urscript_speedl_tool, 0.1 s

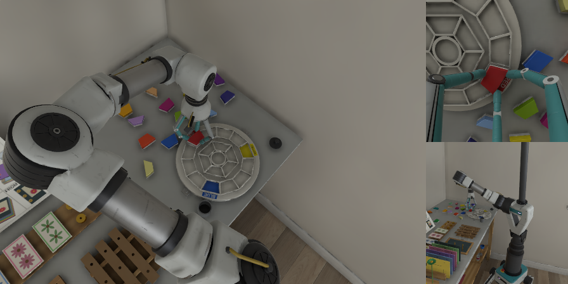R -1 782 429, 0 100 -1, -74 0 67, 40, tips 0 -29 200, 22 13 200, -21 13 200. Base. Camera 818, 7 88 46, 100 -7 0

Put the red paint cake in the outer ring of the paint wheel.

speedl(in_tool([-0.003, 0.001, 0.015, 0.00, 0.00, 0.00]), a=5)
rq_move(219)
set_thumb([0.000, 0.000, 0.000])
set_index([0.000, 0.000, 0.000])
set_middle([0.000, 0.000, 0.000])
set_base([0.000, 0.000, 0.00])
